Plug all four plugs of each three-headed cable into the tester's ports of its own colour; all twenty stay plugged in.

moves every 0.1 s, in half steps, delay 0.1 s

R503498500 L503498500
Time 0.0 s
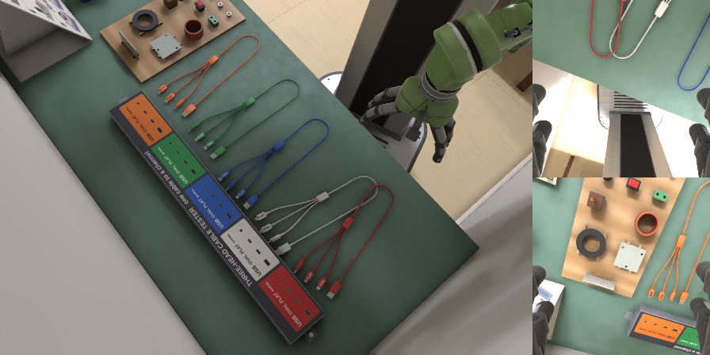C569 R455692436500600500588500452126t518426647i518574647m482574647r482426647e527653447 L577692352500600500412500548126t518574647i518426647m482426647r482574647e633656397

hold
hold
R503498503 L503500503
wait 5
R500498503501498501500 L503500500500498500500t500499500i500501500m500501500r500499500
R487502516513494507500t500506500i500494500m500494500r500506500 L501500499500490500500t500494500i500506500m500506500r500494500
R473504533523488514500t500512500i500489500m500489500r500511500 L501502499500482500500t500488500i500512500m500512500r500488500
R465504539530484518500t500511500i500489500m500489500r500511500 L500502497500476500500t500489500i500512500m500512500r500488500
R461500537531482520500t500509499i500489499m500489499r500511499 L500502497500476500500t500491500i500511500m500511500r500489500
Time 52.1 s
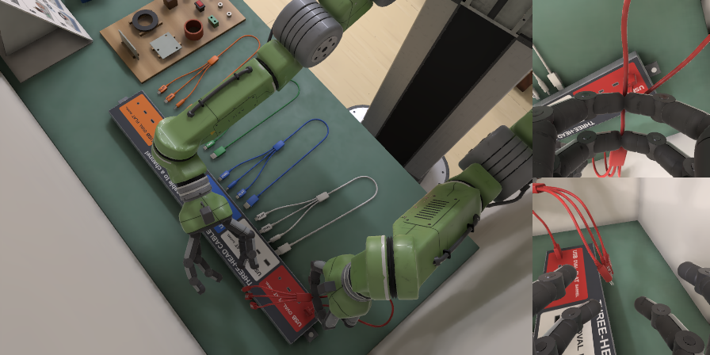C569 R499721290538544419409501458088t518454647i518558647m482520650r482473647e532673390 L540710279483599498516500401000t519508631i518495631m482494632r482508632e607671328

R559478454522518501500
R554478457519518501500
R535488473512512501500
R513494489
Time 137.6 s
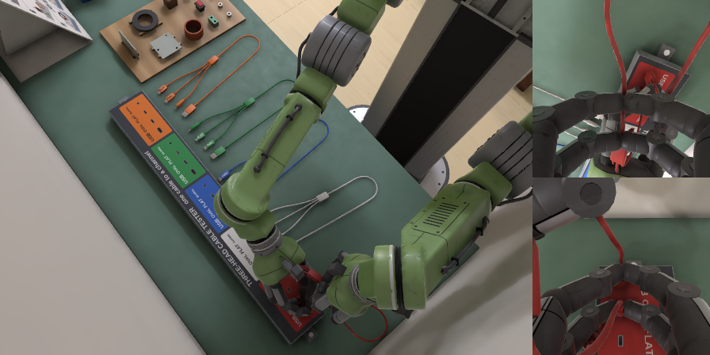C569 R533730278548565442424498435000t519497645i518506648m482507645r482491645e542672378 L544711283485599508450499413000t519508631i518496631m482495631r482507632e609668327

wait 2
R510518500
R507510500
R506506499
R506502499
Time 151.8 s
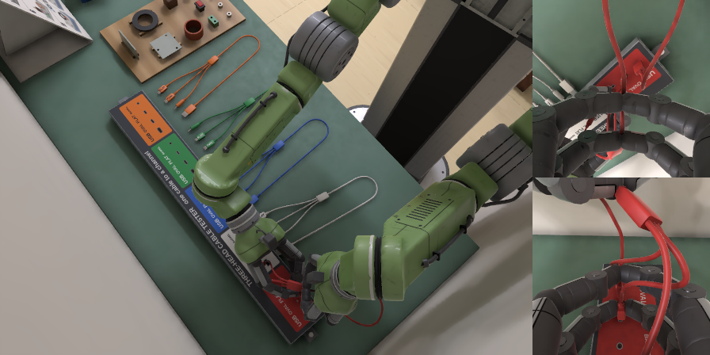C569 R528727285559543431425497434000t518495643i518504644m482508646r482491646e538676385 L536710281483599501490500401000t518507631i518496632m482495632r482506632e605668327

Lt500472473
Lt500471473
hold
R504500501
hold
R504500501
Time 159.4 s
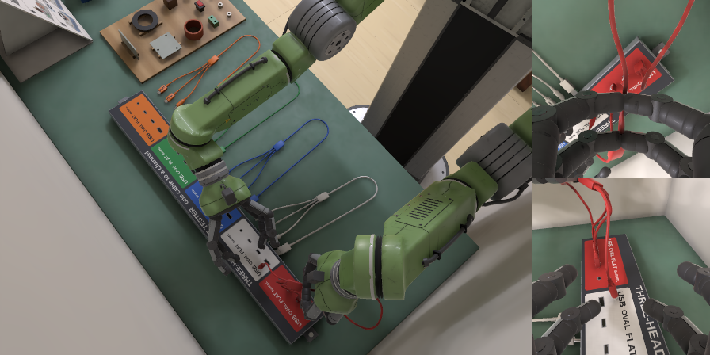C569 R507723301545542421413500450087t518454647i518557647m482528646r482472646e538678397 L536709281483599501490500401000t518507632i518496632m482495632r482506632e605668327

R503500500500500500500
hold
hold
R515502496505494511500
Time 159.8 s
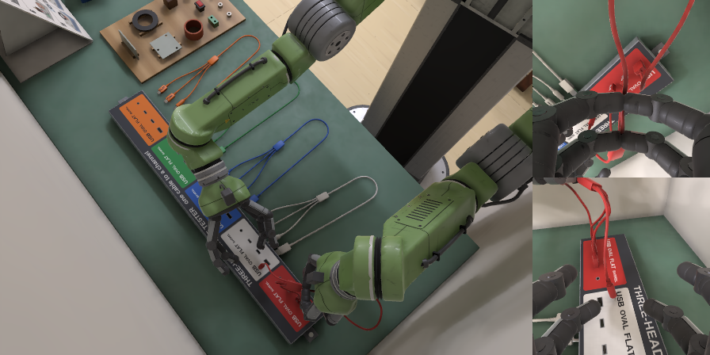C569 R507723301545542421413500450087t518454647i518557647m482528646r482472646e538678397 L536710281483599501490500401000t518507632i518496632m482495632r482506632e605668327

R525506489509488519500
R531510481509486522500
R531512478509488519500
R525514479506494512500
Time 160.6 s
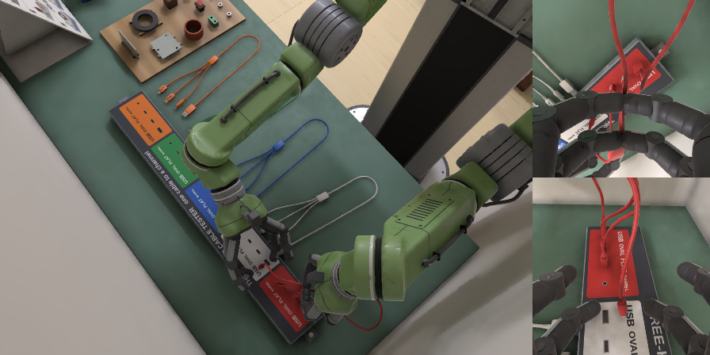C569 R515728295544555429419490442087t518454647i518557647m482528646r482472646e541677393 L536710281483599501490500401000t518507632i518496632m482495632r482506632e605668327

hold
Rm500492501r500510501
Rm500486502r500514502
Rm500486501r500514501
Rm500485499r500513499
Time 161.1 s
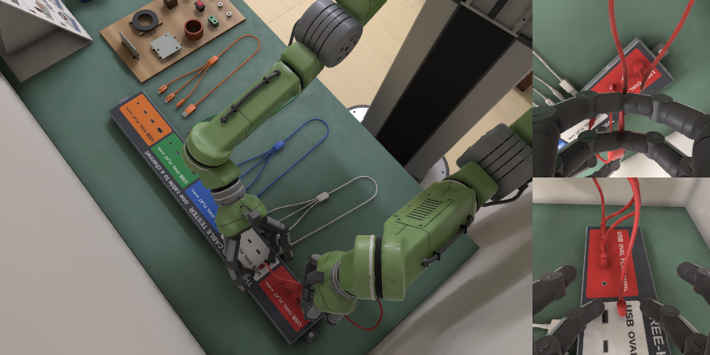C569 R515727295544555429419490442087t518454647i518557647m482520648r482481648e541678393 L536710281483599501490500401000t518507632i518496632m482494632r482506632e605668327

hold
Rm500494499
Rm500495499r500505499
Rm500492498r500508498
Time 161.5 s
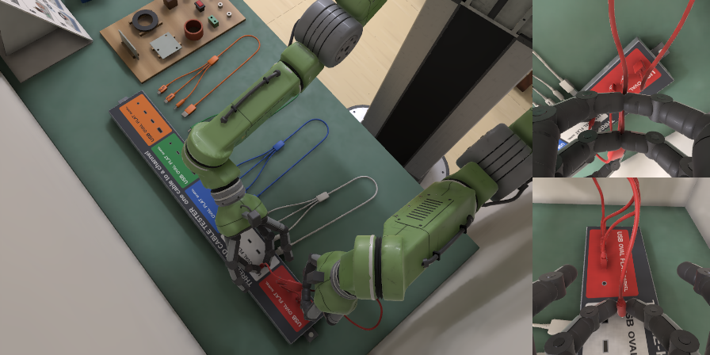C569 R515727295544555429419490442087t518454647i518557647m482511647r482489647e541678393 L536710281483599501490500401000t518507632i518496632m482494632r482506632e605668327

Rm500490497r500511497
Rm500488496r500513496
Rm500486494r500515494
Rm500484492r500516492
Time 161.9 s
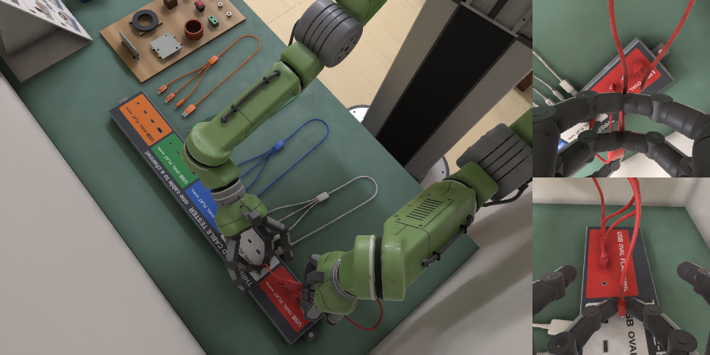C569 R515727295544555429419490442087t518454647i518557647m482510648r482490648e541678393 L536710281483599501490500401000t518507632i518496632m482494632r482506632e605668327

hold
hold
hold
hold
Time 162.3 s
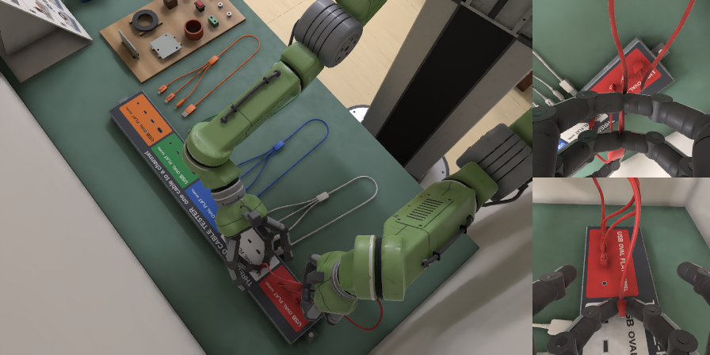C569 R515727295544555429419490442087t518454647i518557647m482510647r482491647e541678393 L536710281483599501490500401000t518507632i518496632m482494632r482506632e605668327

hold
hold
hold
hold
hold
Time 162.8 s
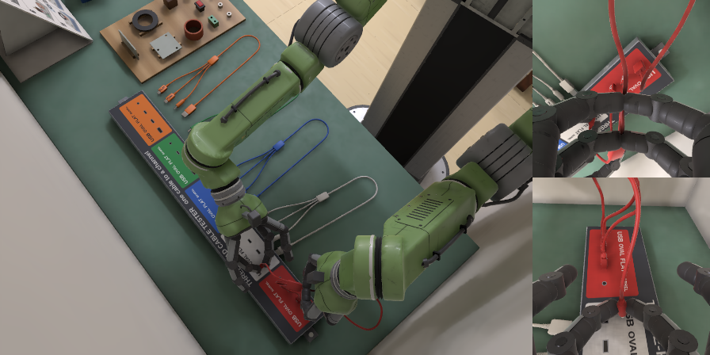C569 R515727295544555429419490442087t518454647i518557647m482510647r482491647e541678393 L536710281483599501490500401000t518507632i518496632m482494632r482506632e605668327

hold
hold
R523490489 L518502499
R541484481500500497500 L534508498
R545488479498500493500 L545510496
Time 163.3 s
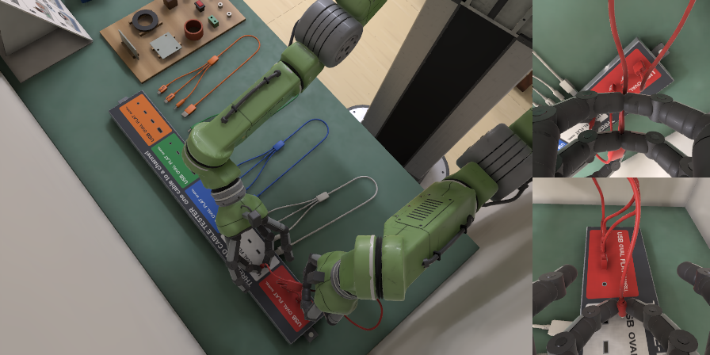C569 R517726293544554429419490442087t518454647i518557647m482510647r482491647e543678393 L538710281483599501490500401000t518507632i518496632m482495632r482506632e607670328

R533494485495500489500 L545510496
R522504491495498484500 L544510495
R509504494493500482500 L538510496
R503504500495500486500 L524506498
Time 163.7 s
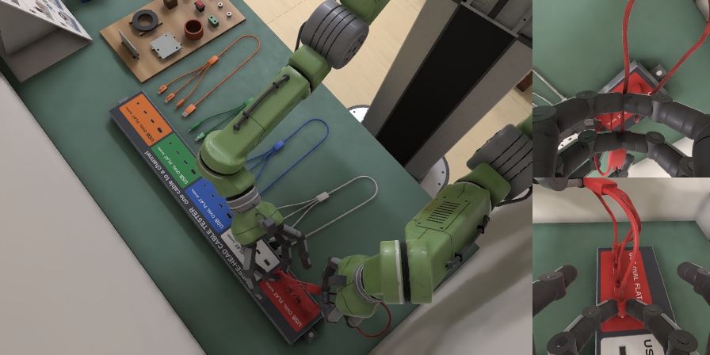C569 R524726290549548428419496442087t518454647i518557647m482510647r482491647e542678392 L547712280482598501490499401000t518507632i518496632m482494632r482506632e613673329

R502500501
L503500502
hold
hold
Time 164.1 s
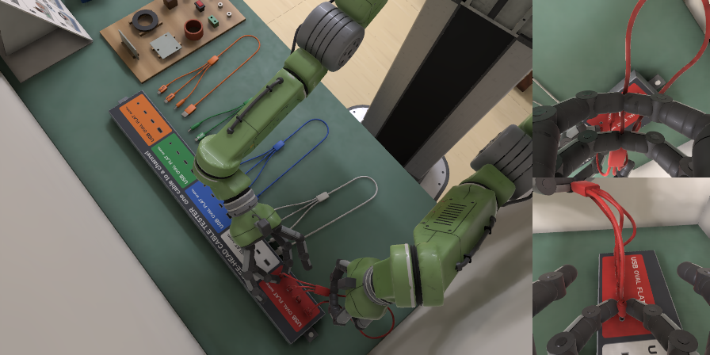C569 R524726290551545427419498442087t518454647i518557647m482510647r482491647e542678392 L549713280483598501490500401000t518507632i518496632m482494632r482506632e613673330

hold
R500500503
R500502503
R500504503
R502504501
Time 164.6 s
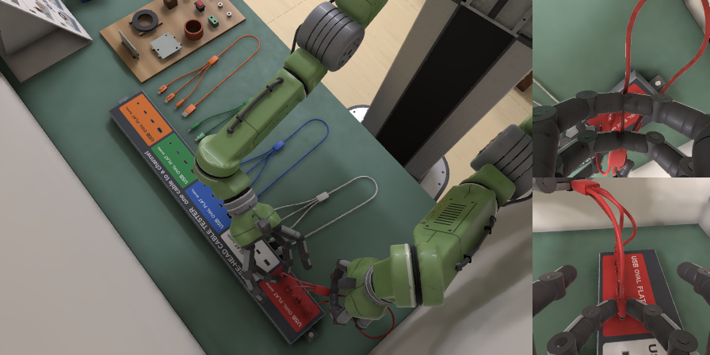C569 R524727290551545427419498442087t518454647i518557647m482510647r482491647e542678392 L548713280483598501490500401000t518507632i518496632m482494632r482506632e613673330

R502504501
R503504502
hold
R502502501
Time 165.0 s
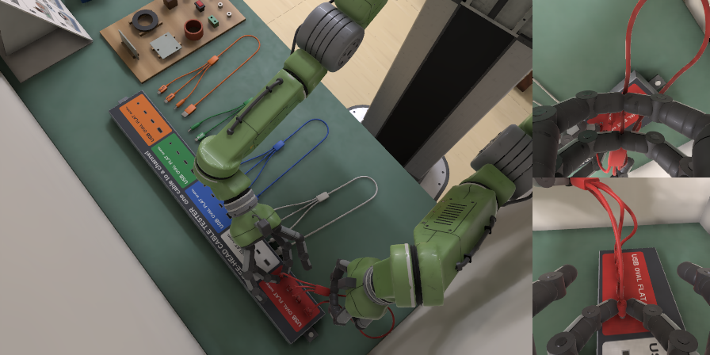C569 R524728291551545427419498442087t518454647i518557647m482510647r482491647e542679392 L549713280483598501490500401000t518507632i518496632m482494632r482506632e613673330

hold
hold
hold
Rm500487492r500513492
Rm500486492
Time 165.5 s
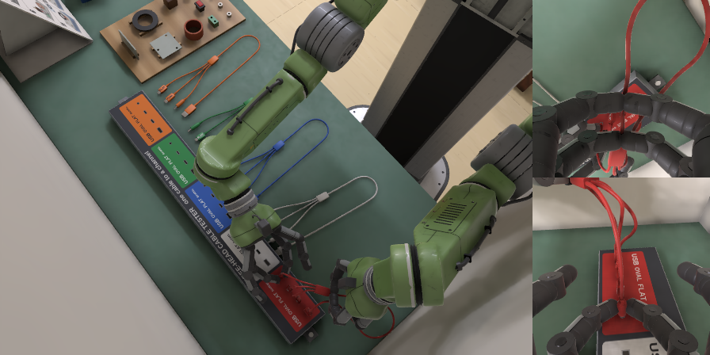C569 R524728290551545427419498442087t518454647i518557647m482510647r482491647e542679392 L549713280483598501490500401000t518507632i518496632m482494632r482506632e613673330

hold
hold
hold
hold
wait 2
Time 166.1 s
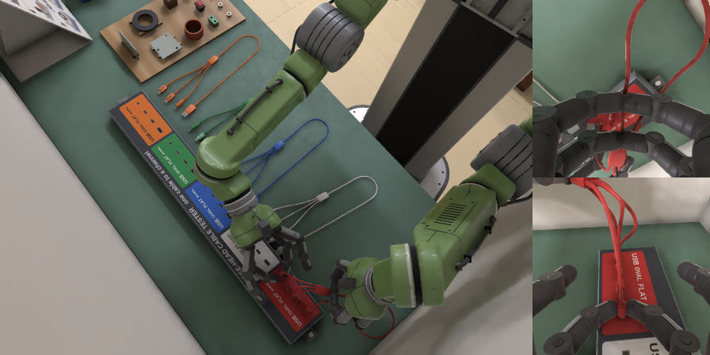C569 R524728290551545427419498442087t518454647i518557647m482510646r482490646e542679392 L549713280483598501490500401000t518507632i518496632m482494632r482506632e613673330

hold
R502502501 L502502501
R504504501 L502504501
R504506501 L502504501
R503508502 L502504501
R502508501
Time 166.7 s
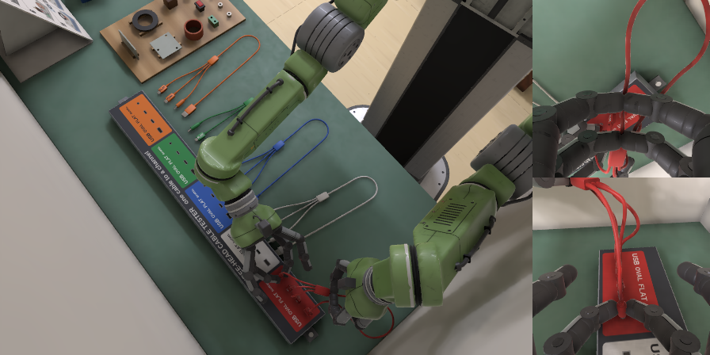C569 R524728290551545427419498442087t518454647i518557647m482510646r482490645e542679391 L549714280483598501490500401000t518507632i518496632m482494632r482506632e613674330

hold
R503506502
hold
hold
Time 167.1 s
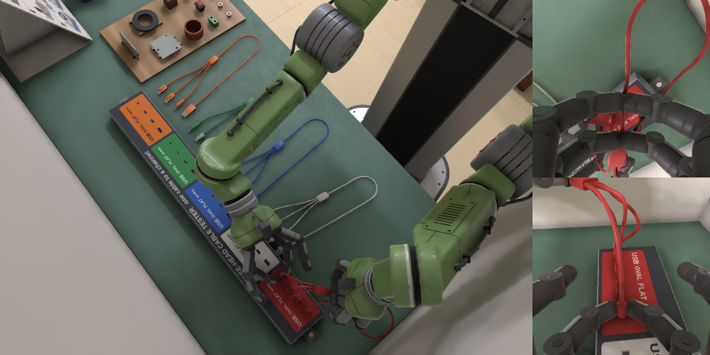C569 R524729290551545427418498442087t518454647i518557647m482510646r482490645e542679391 L549714280483598501490500401000t518507632i518496632m482494632r482506632e613674330

hold
R502504501
R503500500
hold
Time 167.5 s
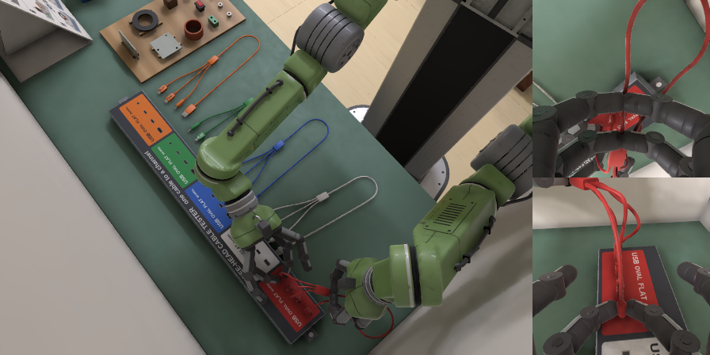C569 R524729290551545427418498442087t518454647i518557647m482510646r482490645e542679391 L549714280483598501490500401000t518507632i518496632m482494632r482506632e613674330

hold
hold
Rt500519500i500481500
Rt500531501i500473501
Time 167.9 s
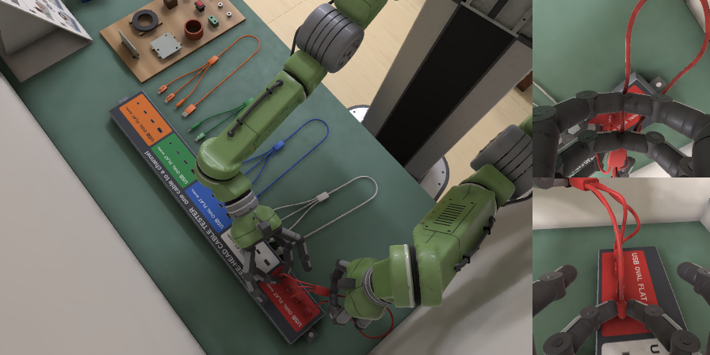C569 R524729290551545427419498442081t518458647i518554647m482510646r482490645e542679391 L549714280483598501490500401000t518507632i518496632m482494632r482506632e613674330

Rt500531500i500477501 L502500501
Ri500481501
Ri500481500
Ri500481499
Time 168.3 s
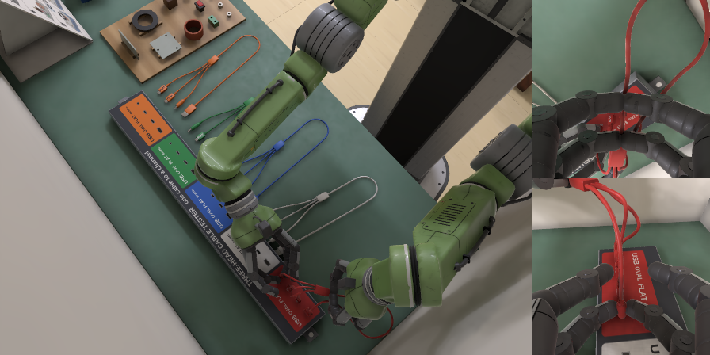C569 R524729290551545427419498442023t519488647i518526648m482510646r482490645e542679391 L549714280483598501490500401000t518507632i518496632m482494632r482506632e614674330

Ri500485498
hold
hold
Rt500504500i500497500m500502501r500497502
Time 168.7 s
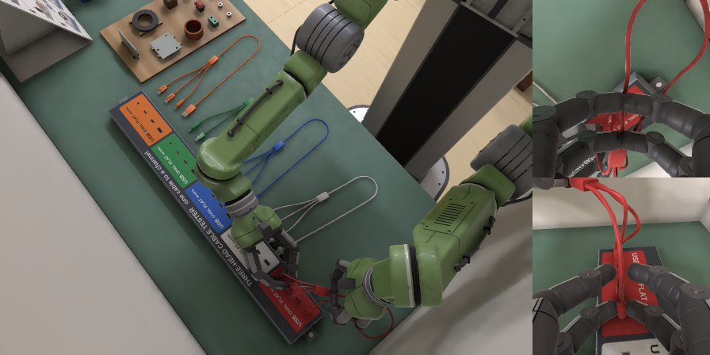C569 R524729290551545427419498442008t519488647i518512647m482510646r482490645e542679391 L549714280483598501490500401000t518507632i518496632m482494632r482506632e614674330

Rt500506500i500495500
Rt500506500i500495500r500498501
Rt500504500i500494500
Rt500504498i500495498m500495498r500506498
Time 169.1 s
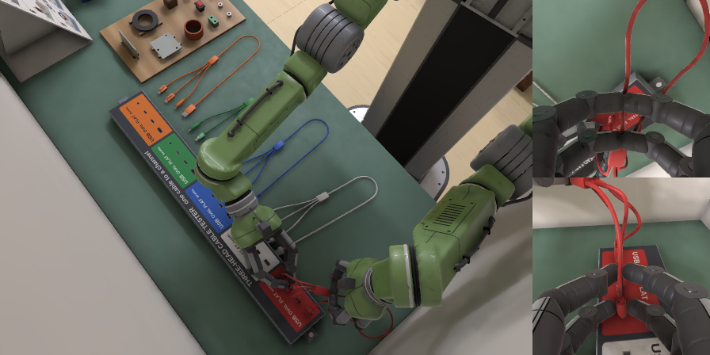C569 R524729290551545427419499442000t519494647i518508647m482512647r482488647e542679391 L548714280483598501490500401000t518507632i518496632m482494632r482506632e614674330

Rt500515492i500479489m500479490r500522490
Rt500519488i500474483m500472485r500528485
Rt500511494i500484491m500483492r500517492
Rt500503498i500495497m500493497r500507497
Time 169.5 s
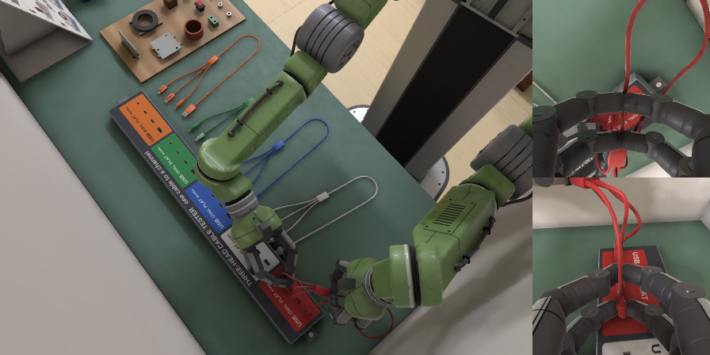C569 R524729290551545427419498442000t519496646i518506646m482510646r482491646e542679391 L549714280483598501490500401000t518507632i518496632m482494632r482506632e614674330

Rt500500499i500498499m500497499r500503499
Ri500498499
Rt500501499i500498499
hold
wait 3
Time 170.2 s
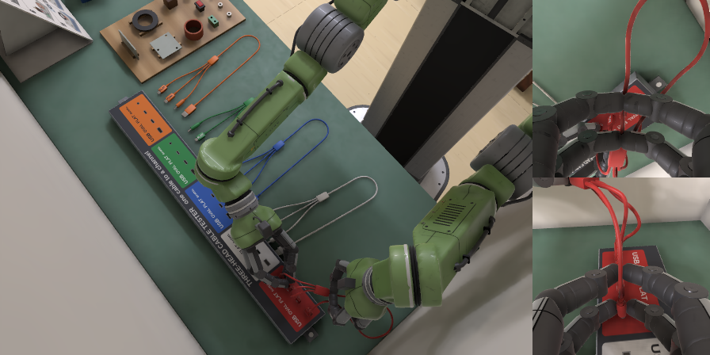C569 R524729290551545427419498442000t519494646i518507646m482511646r482489646e542679391 L549714280483598501490500401000t518507632i518496632m482494632r482506632e614674330

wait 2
Rt500499500i500500499m500498499r500503499
Rt500494500i500505500m500502499r500498499
Rt500490501i500509501m500504500r500495500
Rm500505500r500495500
Rm500504501
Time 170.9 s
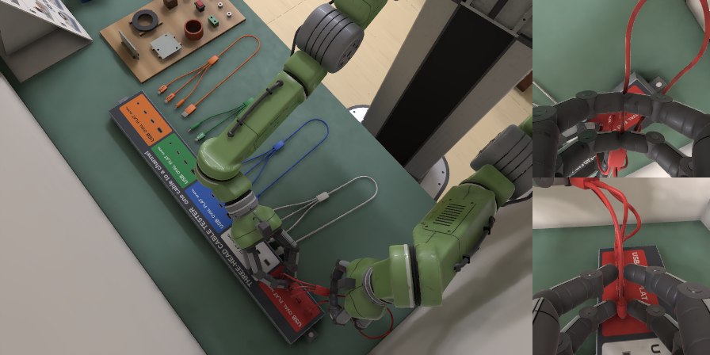C569 R524729290551545427419498442010t518487646i518513646m482513646r482487646e542679391 L549714280483598501490500401000t518507632i518496632m482494632r482506632e614674330

hold
R500496500
R500492500
R500490500
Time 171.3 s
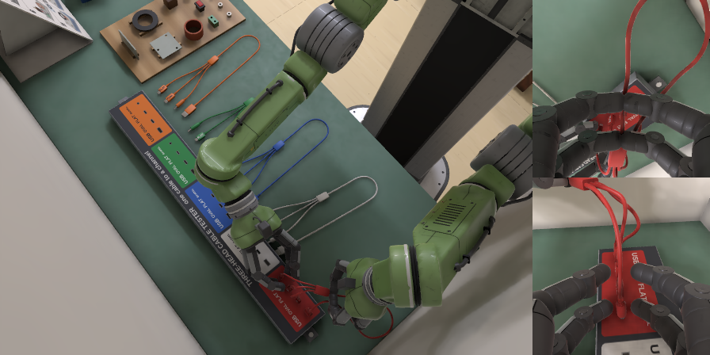C569 R524728290551545427419498442017t518484647i518516647m482516647r482484646e542679391 L549714280483598501490500401000t518507632i518496632m482494632r482506632e614674330

R502492501
hold
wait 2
R500498500t500506500i500495500m500495500r500505500
hold
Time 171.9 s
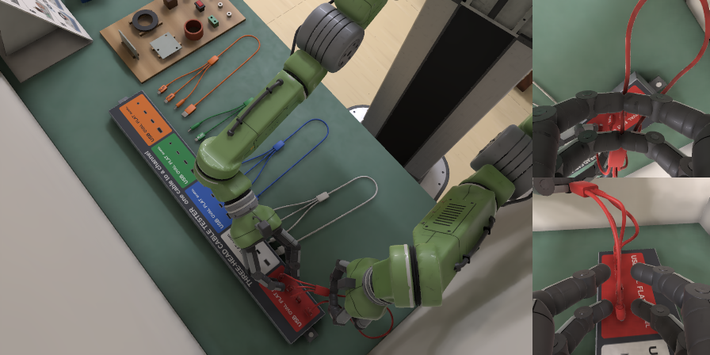C569 R524728290551545427419498442017t518484647i518516647m482516647r482484646e542678391 L549714280483598501490500401000t518507632i518496632m482494632r482506632e614674330

Ri500494500m500495500
Rt500506500i500494500m500495500r500505500
Rt500505500i500494500m500495500r500500499
Rt500505500i500494500m500497500r500499500
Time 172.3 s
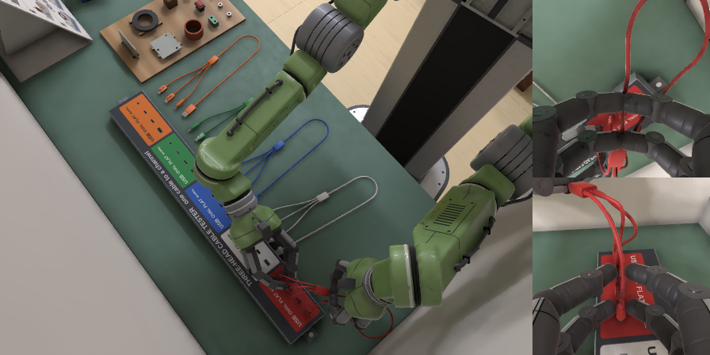C569 R524727290551545427419498442002t519492647i518510647m482511647r482488647e541678391 L549714280483598501490500401000t518507632i518496632m482494632r482506632e614674330

Rt500503498i500495497m500494497r500506497
Rt500513493i500481489m500479489r500523490
Rt500519488i500472482m500471482r500532483
Rt500512493i500482490m500481490r500521490
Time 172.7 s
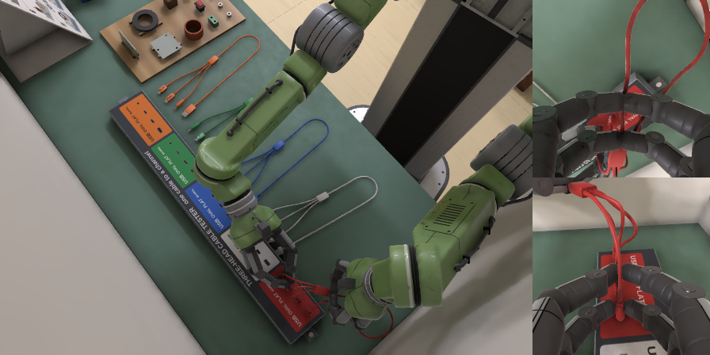C569 R524727290551545427419498442000t519495646i518506646m482509646r482489646e541678391 L549714280483598501490500401000t518507632i518496632m482494632r482506632e614674330

R502498501t500504498i500493497m500491496r500510496
Rt500499500i500499500m500496499r500505499
Rr500505499
Rt500500499i500499499
hold
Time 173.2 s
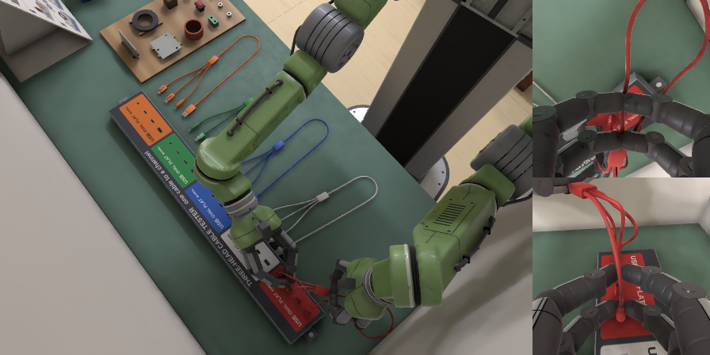C569 R524727290551545427419498442000t518493645i518506645m482509647r482489647e541678391 L549714280483598501490500401000t518507632i518496632m482494632r482506632e614674330

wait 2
Rt500505498i500494497m500491496r500510496
Rt500518490i500475485m500472484r500529483
Rt500517491i500476486m500473485r500528484
Rt500509495i500487493m500483491r500518491
Rt500501499i500497498m500494497r500507497
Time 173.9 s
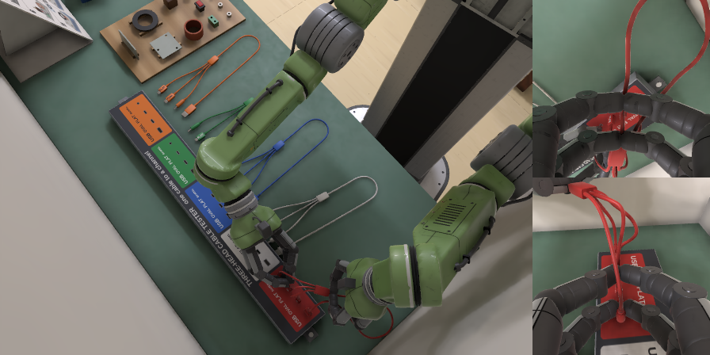C569 R524727289551545427419498442000t519495645i518505644m482507646r482491646e541678391 L549714280483598501490500401000t518507632i518496632m482494632r482506632e614674330

Rt500499500i500501500m500498499r500504499
R503498500t500499500i500501500m500497499
R504500498
R504500498t500503498i500495498m500492496r500509496
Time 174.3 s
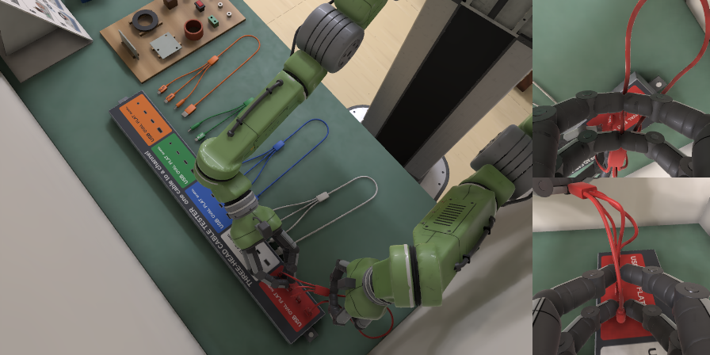C569 R524727289551545427419498442000t518492645i518507645m482509646r482490646e542678391 L549714280483598501490500401000t518507632i518496632m482494632r482506632e614674330

R504500498t500517491i500476486m500473485r500527484
R503500500t500528481i500462470m500459469r500542468
Rt500530479i500461467m500461468r500540467
Rt500530478i500460466m500461467r500541466
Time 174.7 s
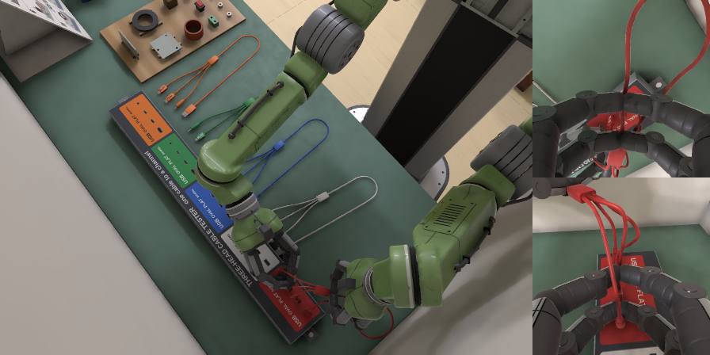C569 R524728288551545427419498442000t518495644i518504643m482503643r482495644e542678390 L549714280483598502490500401000t518507632i518496632m482494632r482506632e614674330

Rt500494502i500506503m500505503r500495502
Rt500497503i500502503m500501503
Rt500498503i500501503r500496502
Rm500502501
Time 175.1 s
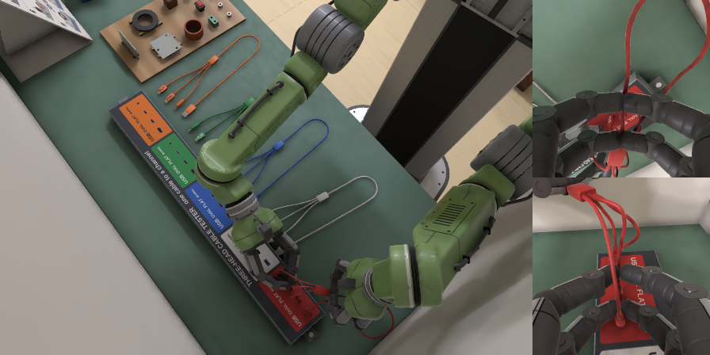C569 R524728289551545427418498442000t519492646i518507646m482505646r482490646e542678391 L549714280483598501490500401000t518507632i518496632m482494632r482506632e614674330

Rt500504500i500496500
Rt500495500i500506500m500508500r500498500
Rt500491500i500510500m500511500r500494500
Rt500490500m500509500r500494500
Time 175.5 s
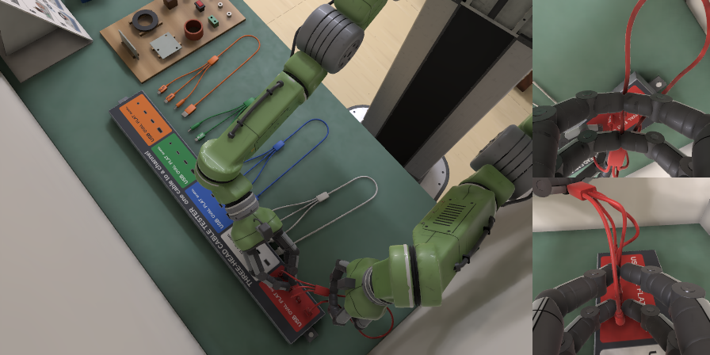C569 R524728289551545427419498442006t519489647i518510647m482511646r482488647e542678391 L549714280483598501490500401000t518507632i518496632m482494632r482506632e614674330

Rt500494500
Rt500498500
hold
R500498503
R498498506
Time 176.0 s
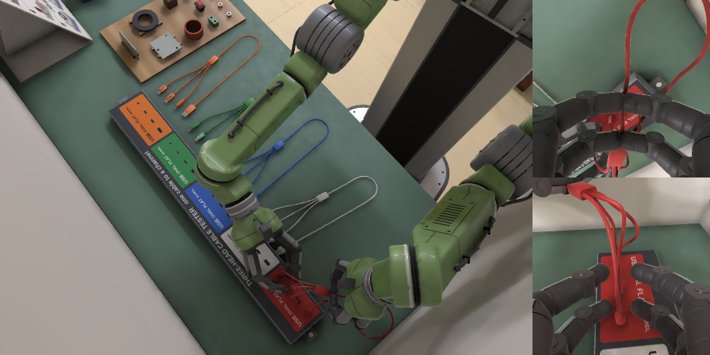C569 R524728289551545427419498442018t518483647i518516647m482516647r482484647e542678391 L549714280483598501490500401000t518507632i518496632m482494632r482506632e614674330

R497498508
R497496508
R495496506
hold
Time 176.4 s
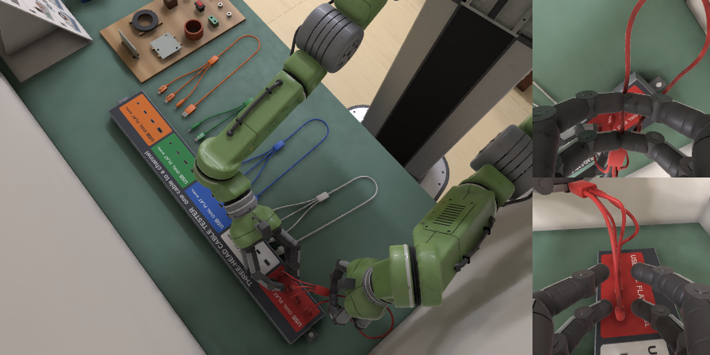C569 R523727290551545427419498442018t518483647i518516647m482517647r482484647e541678391 L549714280483598501490500401000t518507632i518496632m482494632r482506632e614674330

hold
hold
R505498504
R505498506
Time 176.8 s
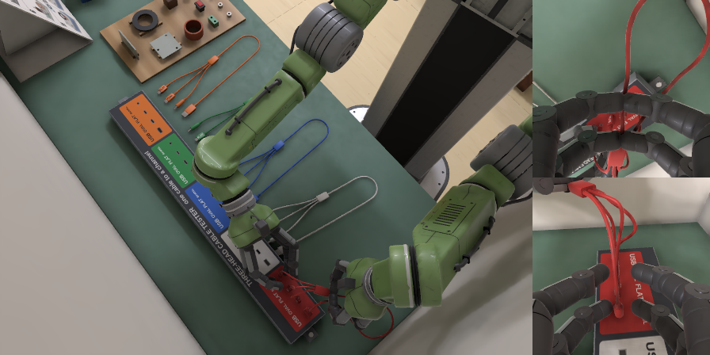C569 R523727290551545427418498442018t518483647i518516647m482517647r482484647e541678391 L549714280483598501490500401000t518507632i518496632m482494632r482506632e614674330

hold
hold
hold
Rt500506500i500494500m500495500r500505500
hold
